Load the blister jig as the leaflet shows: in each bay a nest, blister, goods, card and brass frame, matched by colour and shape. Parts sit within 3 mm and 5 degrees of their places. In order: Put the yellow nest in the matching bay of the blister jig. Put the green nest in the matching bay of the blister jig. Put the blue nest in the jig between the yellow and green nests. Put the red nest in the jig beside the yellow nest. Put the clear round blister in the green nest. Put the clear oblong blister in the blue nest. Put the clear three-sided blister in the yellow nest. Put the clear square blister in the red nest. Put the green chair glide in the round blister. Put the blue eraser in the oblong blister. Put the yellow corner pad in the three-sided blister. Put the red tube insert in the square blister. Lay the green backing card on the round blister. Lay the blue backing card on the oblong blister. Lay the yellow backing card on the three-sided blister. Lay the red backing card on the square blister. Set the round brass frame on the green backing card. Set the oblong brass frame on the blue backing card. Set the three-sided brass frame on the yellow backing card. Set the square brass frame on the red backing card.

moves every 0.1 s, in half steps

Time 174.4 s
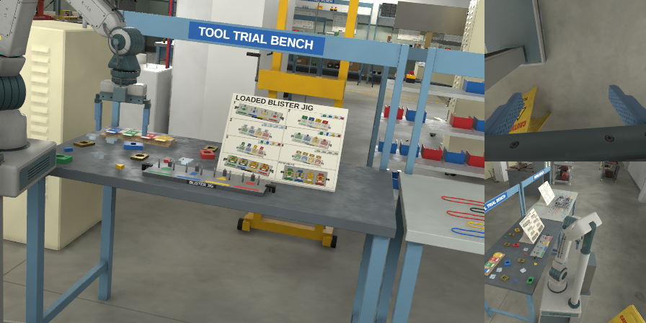C515 R430588618500600500600500494110e359486646

hold
R500494500
R500480500e500482500
R500466500e501464498
R500462500e503458499
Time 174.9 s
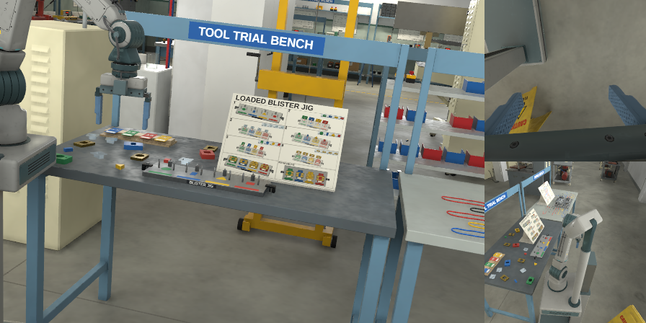C515 R430583618500600500600500494110e359482646

R500470500e503466499
R500484500e500482500
hold
hold
hold
hold
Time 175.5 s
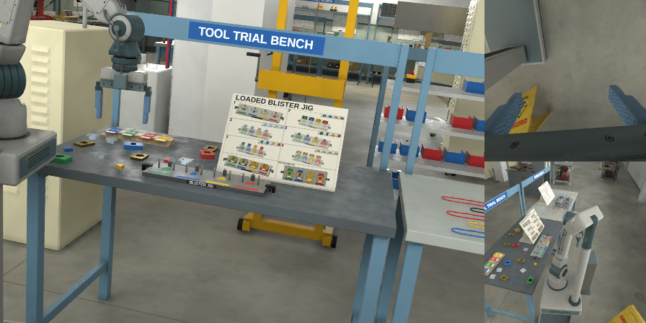C515 R430580618500600500600500494110e359478646

hold
B494500492
B482500477
B467501458
B456502443
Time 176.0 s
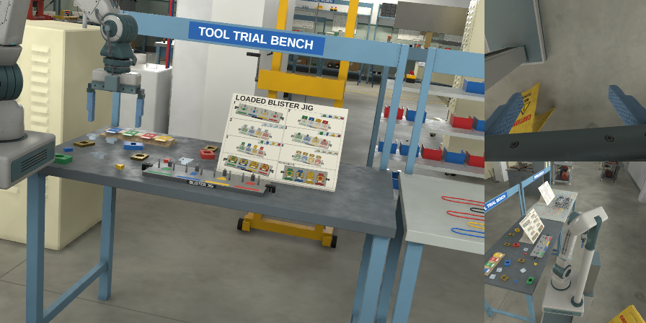C515 R427580600500600500599500486110e359478637

R498500495 B451503436
B453503439
B459502448
B470501463
B485501482
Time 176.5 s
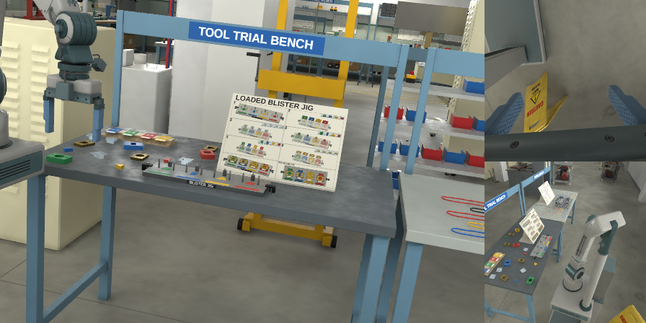C515 R413580562500600500595500467110e353478610

B496500496
R504500508 B500500501
B499500499
B497500497
B496500495
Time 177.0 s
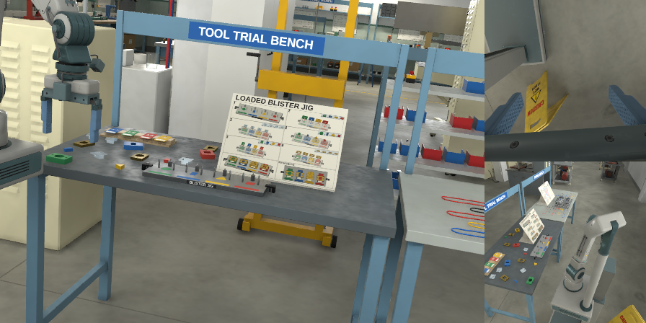C515 R413580561500600500594500467110e352478608

B495500493
B494500491
B494501491
B493501490
B492501490
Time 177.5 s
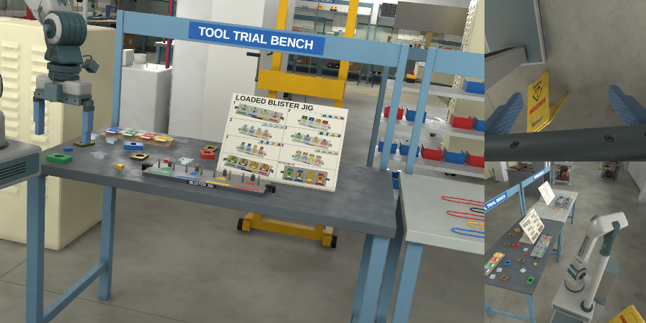C515 R410580555500600500593500464110e351478605

B491501490
B491501489
B491501488
B490501488
B490501488
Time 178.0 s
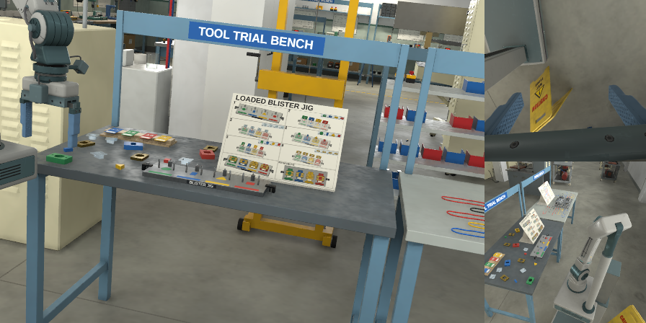C515 R405580547500600500592500460110e349478599

B489501488
B489501487
B489501487
B489501487
B489501487
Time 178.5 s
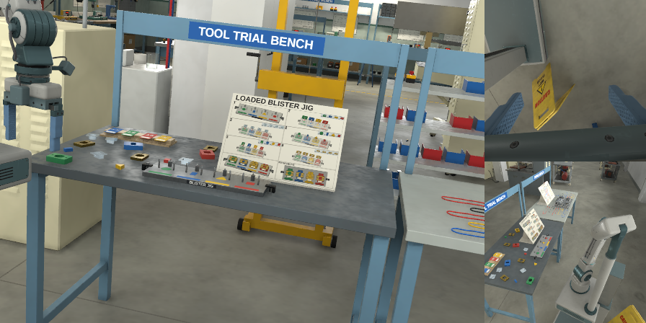C515 R399580537500600500589500455110e346478592

B490501487
B490501488
B490501488
B490501488
B491501488
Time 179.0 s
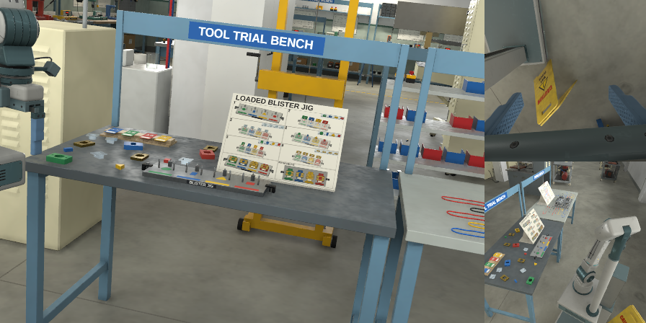C515 R394580529500600500587500451110e343478586

B492501489
B492501490
B492501491
B493500492
B494500493
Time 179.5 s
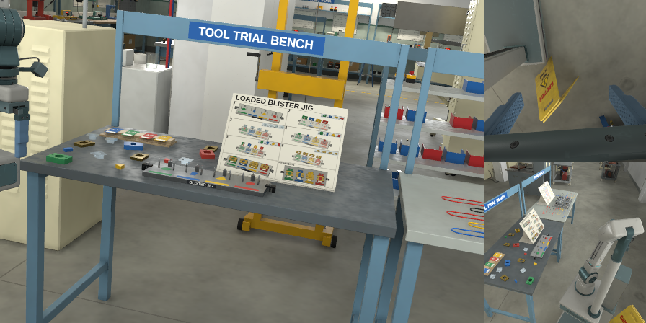C515 R389580523500600500585500448110e340478582

B495500493
B496500493
B497500495
B498500496
hold
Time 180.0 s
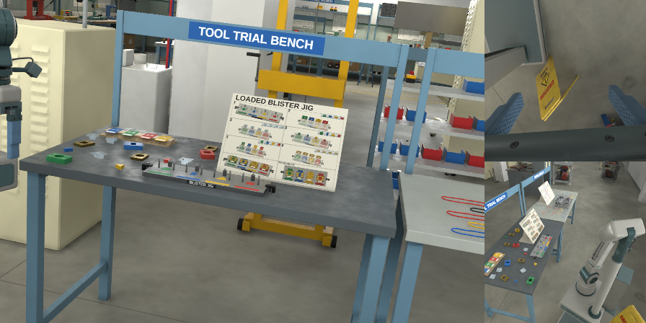C515 R387580520500600500585500447110e339478580

hold
hold
B500500500
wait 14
B501500499
B506500491
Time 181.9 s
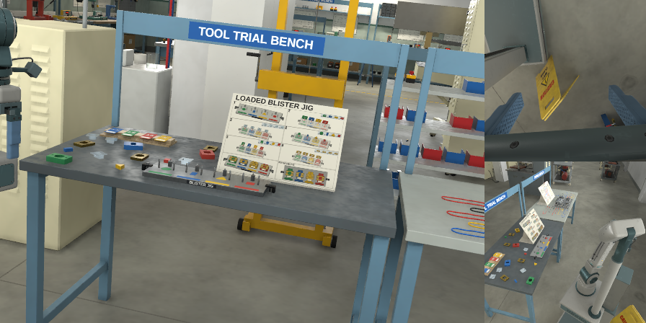C515 R387580520500600500584500447110e339478580

B515500478
B525499460
R501500503 B534498445
B541497434
R498500499 B547496428
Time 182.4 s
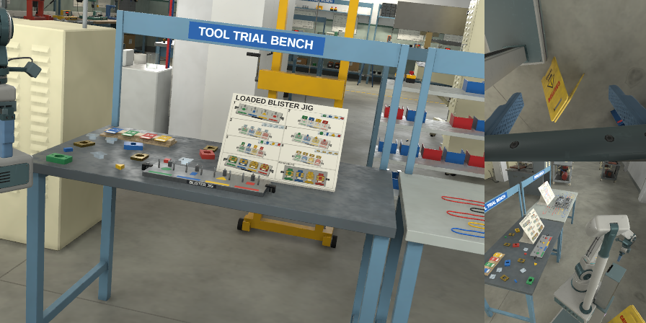C515 R384580523500600500576500435110e345478588

B550496423
B551496423
B549496426
B546496431
B540497440
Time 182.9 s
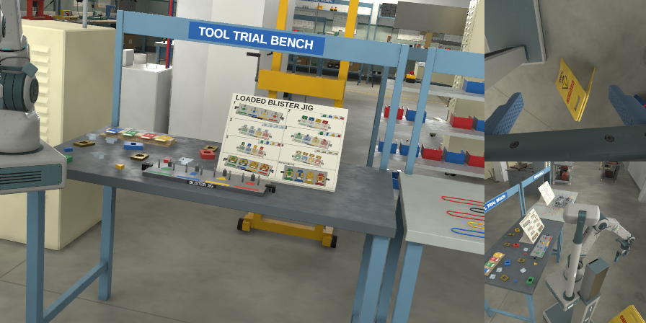C515 R379580528500600500556500417110e360478601

B533497452
R501500498 B524498466
B514498482
B506499497
R500500500 B508499505
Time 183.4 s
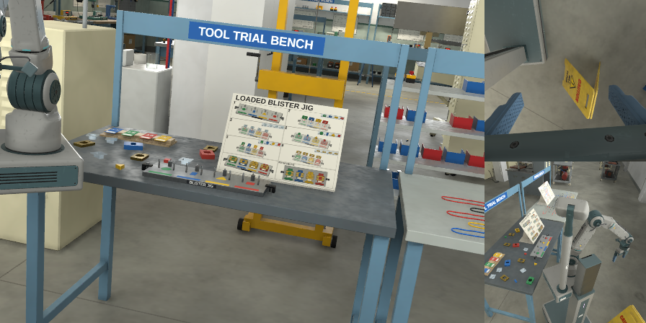C515 R379580530500600500546500411110e367478605

B518499509
B530499514
B541499520
B549500525
B556501528
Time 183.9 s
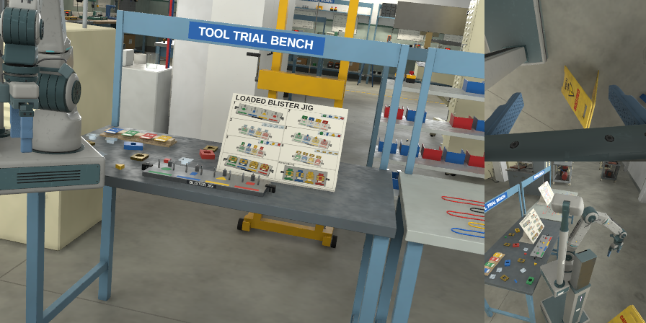C515 R398580539500600500550500413110e383478614

B562501531
B566502532
B567502533
B567502532
B564502529
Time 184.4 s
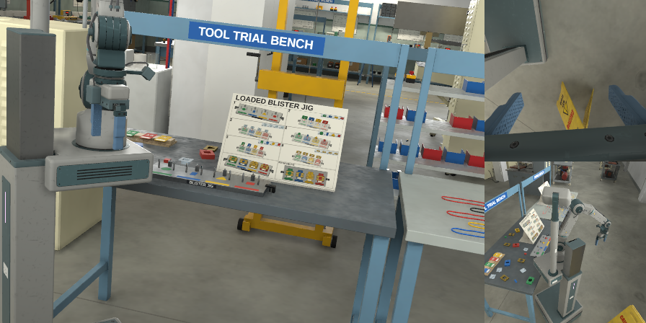C515 R437580562500600500558500419110e414478635

B560502528
B554502525
B546502520
B536501516
B526501510
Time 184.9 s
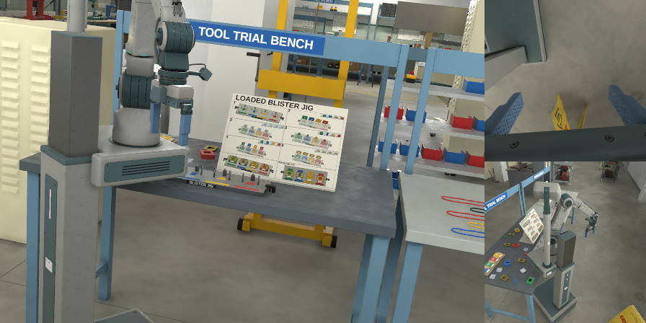C515 R466580583500600500565500424110e437478653

B515501506
hold
hold
hold
R500500500
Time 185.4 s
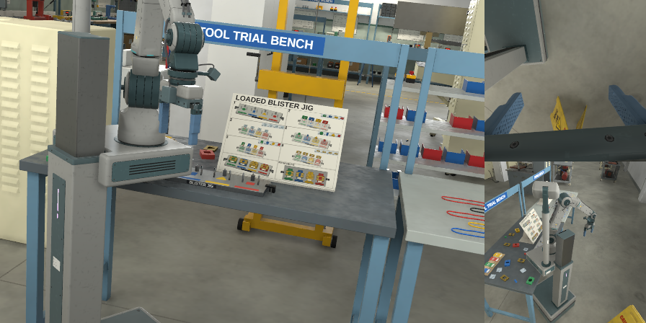C515 R470580585500600500566500425110e440478656

hold
hold
R500500500
R506498502
R514496503500496500500
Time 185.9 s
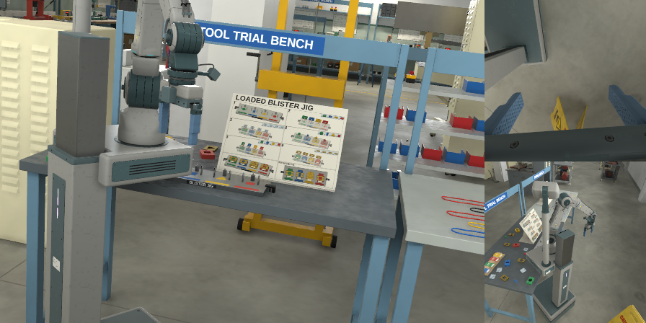C515 R470580585500600500566500425110e440478656

R521494506500494500500
R533492510500492500500
R544490512500490500500
R554488516500486500500
R561484521500484500500e522500508
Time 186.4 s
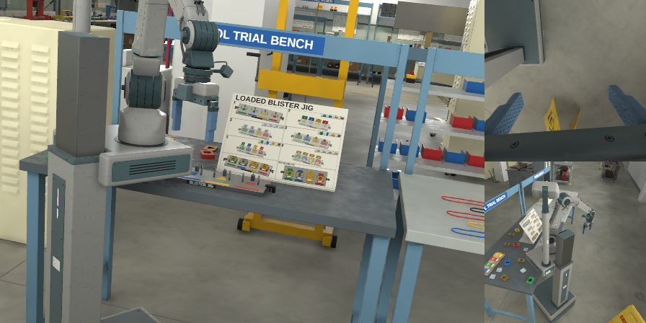C515 R480578588500600500572500431110e442478656

R569482528500482500500e525498514
R576480537500480500500e525500514
R581478541500480500500e523500513
R586474549500478500500e524500515
R591472560500476500500e525498518
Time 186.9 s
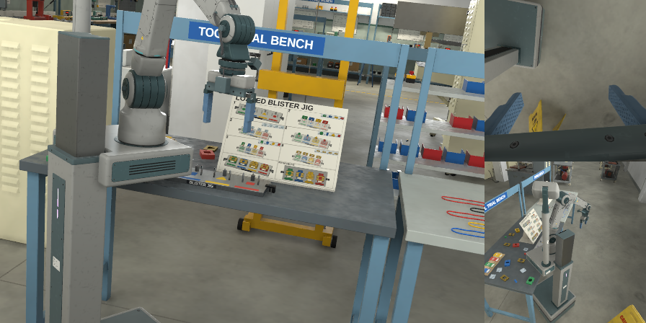C515 R500572598500600500584500445110e449477660

R592472569500474500500e526500521
R591472577500472500500e526500522
R589470587500472500500e523500524
R588466597500470500500e522498527
R583466604500470500500e521500529
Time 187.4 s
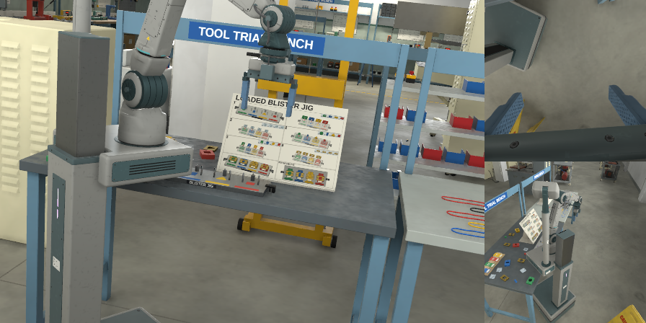C515 R525564620499600499595501469110e456477666

R576466610501470498500e519500530
R568468615503470499500e516500532
R559466622502470501500e515498533
R552466624500470500500e513498535
R543466625501470498500e509500533
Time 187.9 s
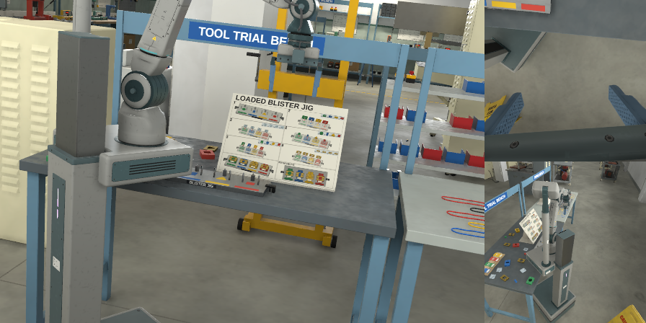C515 R543555651499600499600500497110e460477675

R530468625503472499500e505500532
R523468622500474500500e503500531
R515470619500474500500e503500531
R507472614502474501500e500500528
R501472605502476501500e499498525
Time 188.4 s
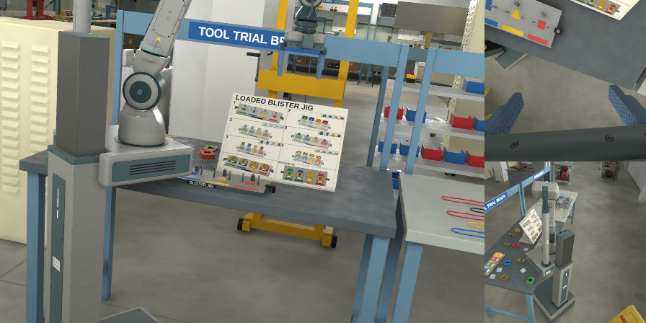C515 R548546684500600499598500522110e461477684

R497474595500478500500e497498525
R493478587501480498500e496500522
R490482579502482501500e495500519
R487482568502486501500
R490486556500488500500
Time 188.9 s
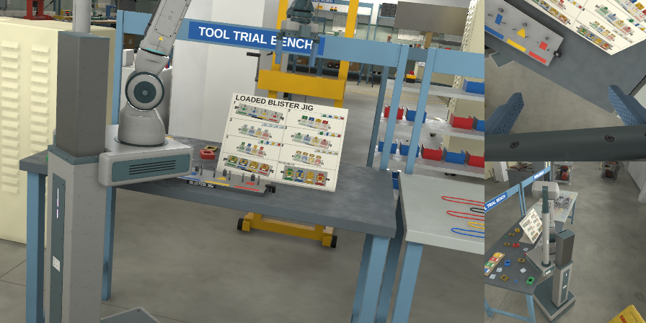C515 R546540707500600500592500539110e460477689

R490488543500490500500
R492490533500492500500
R493494523
R496498511502498501500
hold
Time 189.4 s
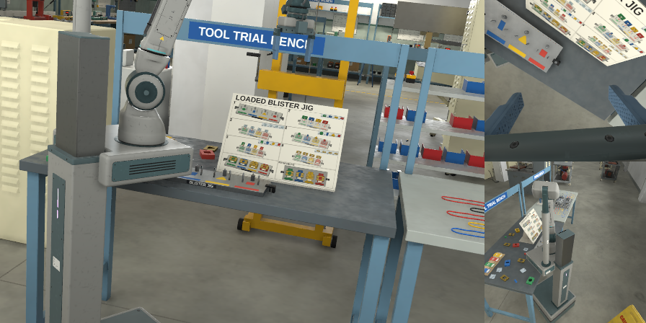C515 R544538715500600500590500544110e460477691

hold
hold
hold
R504498523500506500500
R510498548500514500500
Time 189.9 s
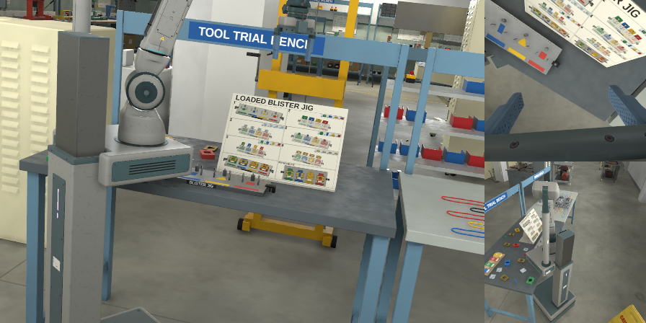C515 R545538718500600500591500542110e461477691

R515502580498528499500
R517504603500542500476
R519510616500556500500
R522516619500568500500e545530564
R522524619501574498500e544536570
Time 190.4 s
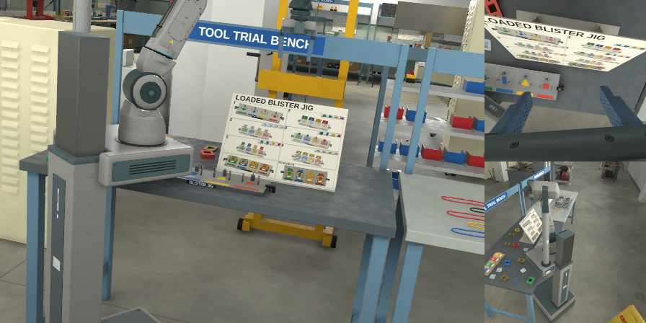C515 R550541746500600500600500494086e472482703

R520532617501578498500
R518542607500580500500
R518550601500580500500
R517562596501580498500
R515570591503580499500
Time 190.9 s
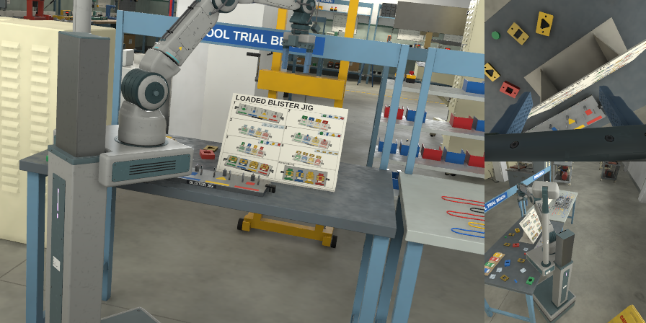C515 R555554774500600499570499428086e482495722

R514578582503580499500
R514586576500580500500
R513594567500578500500
R512602560501578498500
R510608548501580498500
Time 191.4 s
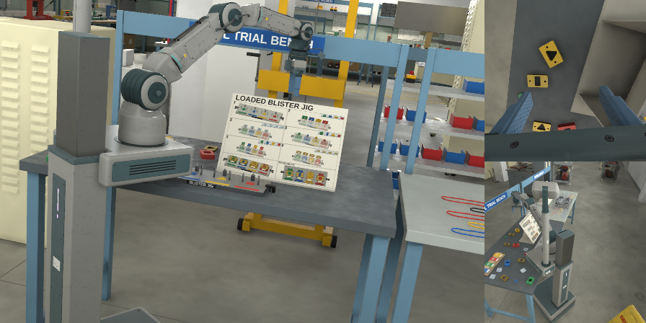C515 R558579793500600499503499400086e488512738

R507614543500580500500
R508620537502580501500
R506622530503580499500
R503622520501576498500
R503620516500572500500
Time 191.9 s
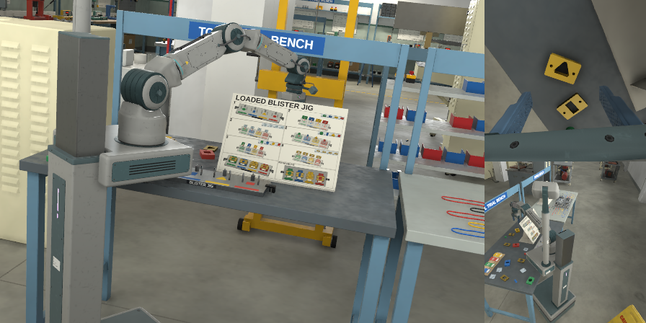C515 R559611801500600499436500423086e492529749

R504616512500562500500
R504608508501550498500
R499584502501534498500
R500556500500520500500
R500526500500510500500
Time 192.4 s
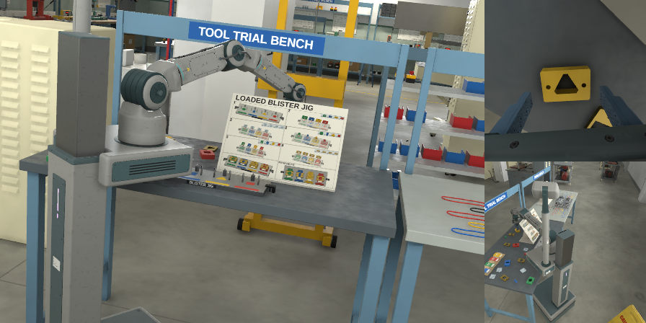C515 R560634803500600499413500450086e494543754

R500508500
hold
hold
R501516498
R499534497502502501500
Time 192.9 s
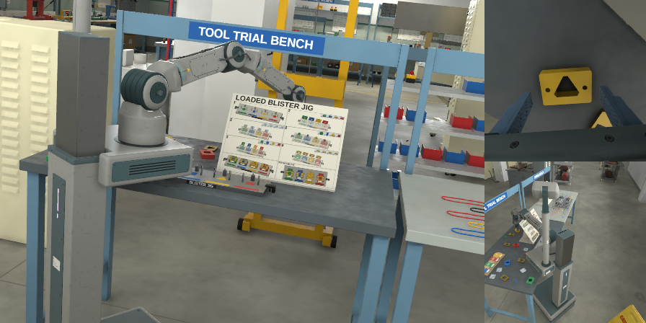C515 R560637803500600500413500451086e494544755

R499538497
R501530498
R501518498
hold
hold
hold
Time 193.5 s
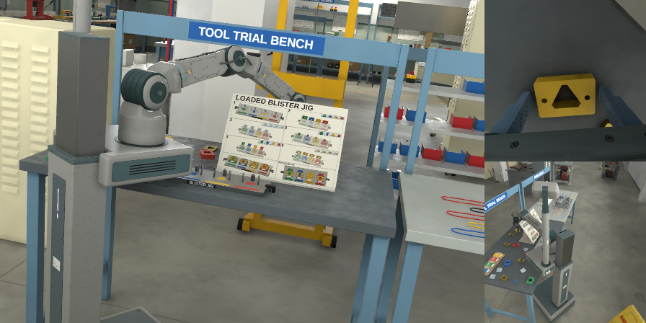C515 R560642802500600500412500452086e495548755

hold
R500500500500500500478
hold
hold
hold
R498496499
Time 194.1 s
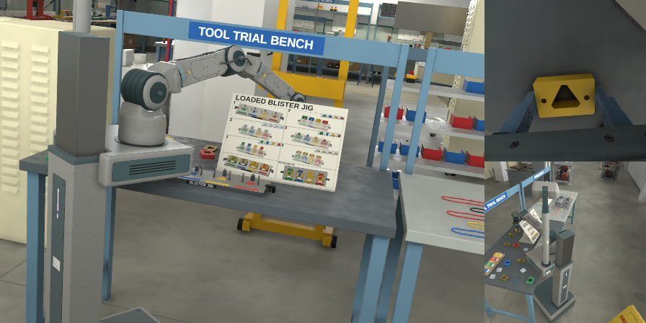C515 R560642802500600500412500452072e495548755

R498476499
R500448500500498500490
R505416493500494500500
R507394486500490500500
R512380473500480500500
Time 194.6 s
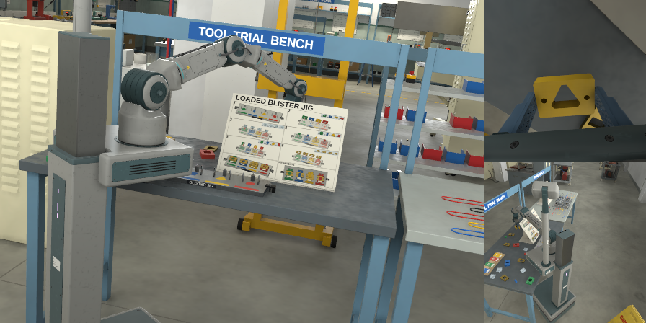C515 R561626801500600501414500448072e493537753

R517376461500468500500
R519374454500456500500
R522376448500448500500
R525378445500442500500
R526380441498440499500
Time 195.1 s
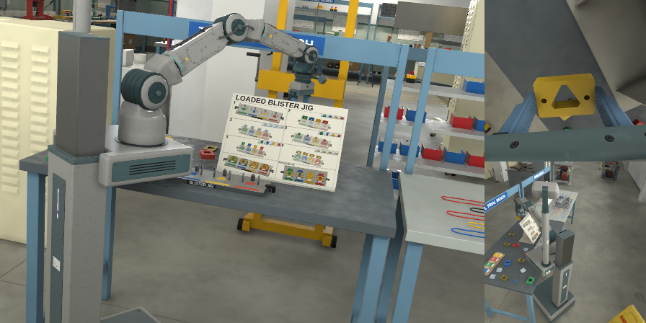C515 R566593789500600501443501418072e493519741

R527384440498438499500
R526386435500438500500
R524394426499438502500
R520408418499438502500
R513436415500438500500
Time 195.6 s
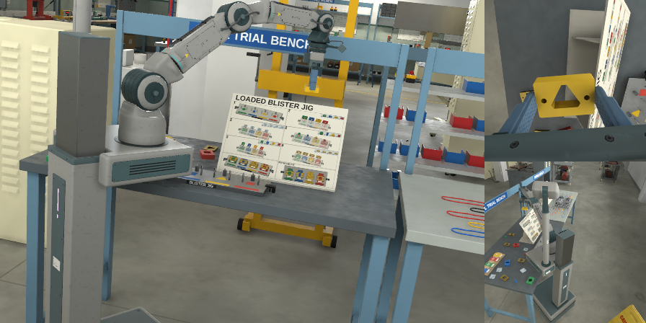C515 R572564770500600500498500400072e495510728

R504466414500438500500
R495502411500438500500
R486534412500438500500
R478566415500438500500
R472588421500438500500e475466463
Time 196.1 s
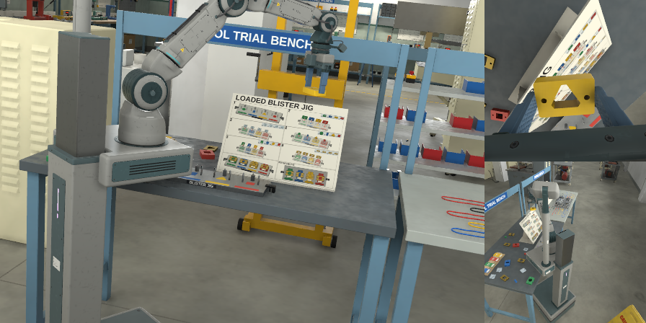C515 R571568746500600500553500415072e490497713

R470602427500438500500
R471608429498440499500
R473612434500440500500
R477614442500442500500
R480616452500452500500
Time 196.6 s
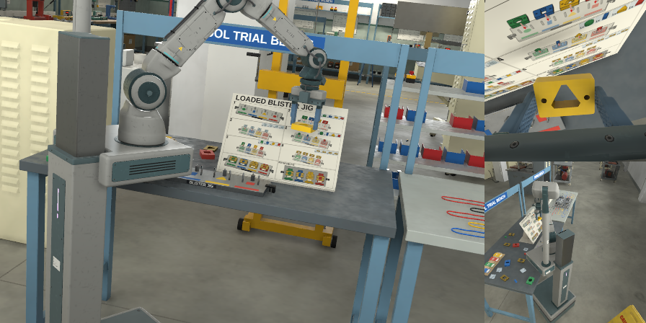C515 R563597728500600500590500456072e491494705

R484610464500462500500
R491588479501474498500
R495560490501484498500
R497530497
hold
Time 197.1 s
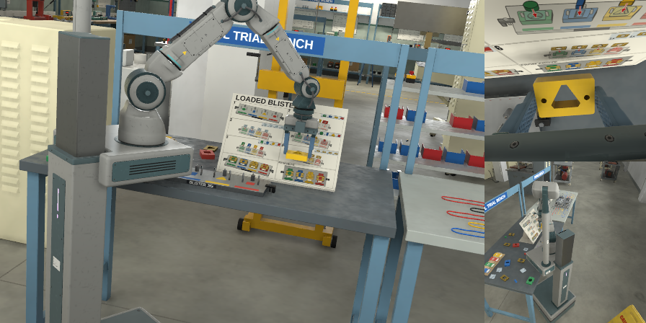C515 R561618722500600500597500477072e498500703

hold
hold
R501498498 B496500501
B487500501
B473500502
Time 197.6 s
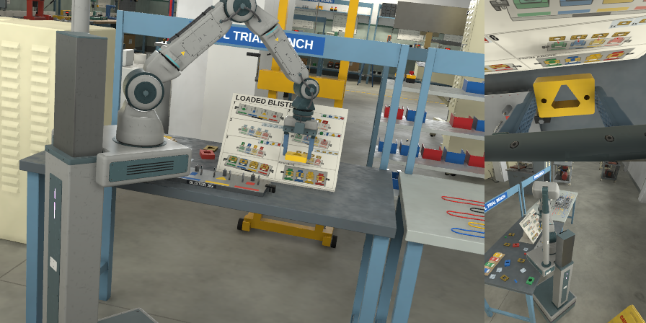C515 R559618718500600500597500475072e497500701

B460499507
B449499512
B442498511
B439498508
B439498507
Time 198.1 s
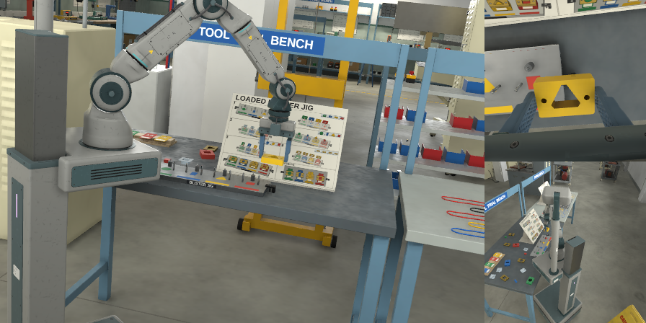C515 R536618700500600500597500476072e476500683

B442498505
B449498504
B460498503
B473498501
B487498500
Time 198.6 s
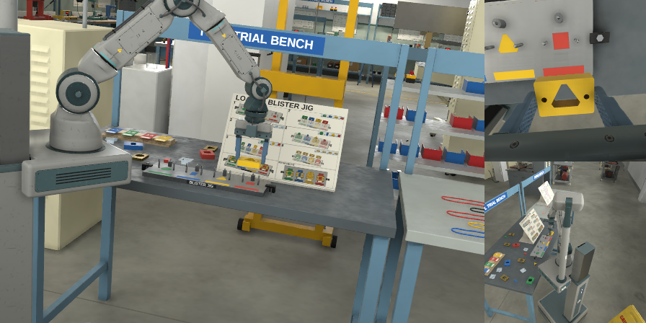C515 R519618687501600500597499477072e457500668

hold
hold
hold
hold
hold
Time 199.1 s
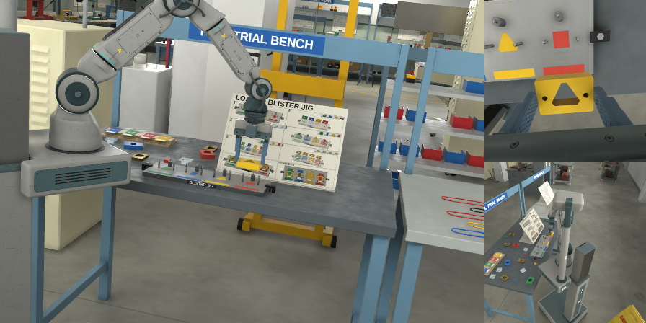C515 R520618687500600500597500477072e457500667

hold
hold
R484496515 B500500500
R465492536
R443492562
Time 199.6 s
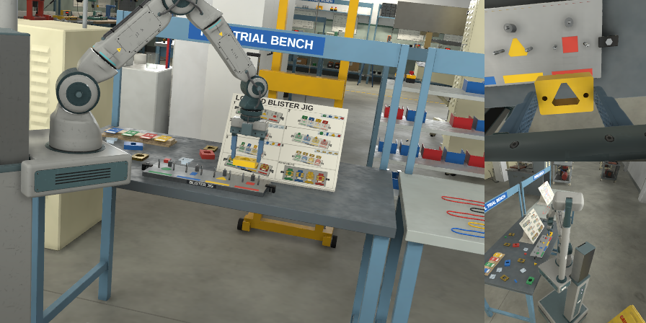C515 R515617691501600500597499477072e455499669

R427500580
R427520580
R441540567499500502500
R464550540
R485546518
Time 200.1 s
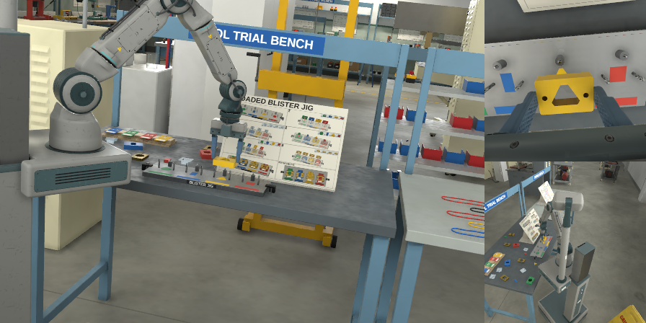C515 R500626708500600499597500477072e450499680

R494528504
hold
R500500500
hold
hold
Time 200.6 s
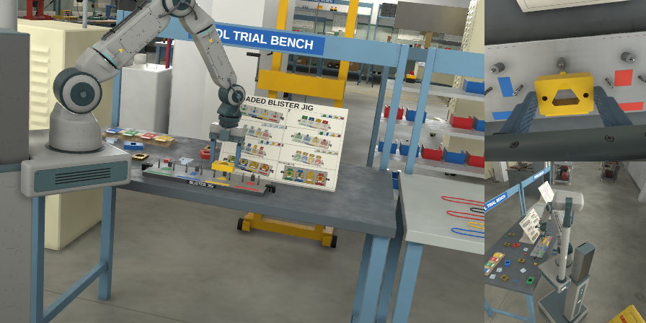C515 R500628708500600500597500477072e452501681

hold
R496498499
R494500498
R496504499
R500508500
R500512500
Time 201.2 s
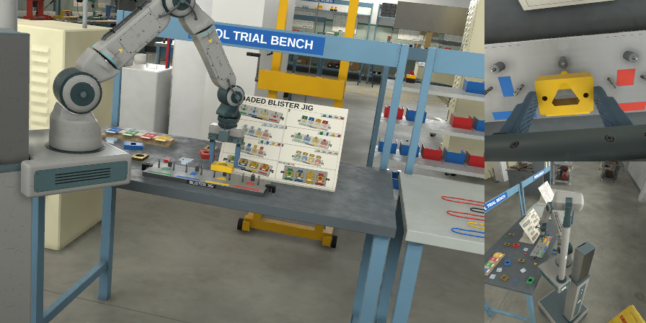C515 R499629708500600500597500477072e452501681

R500514500
R500518500
R500522500
R500522500
R500520500
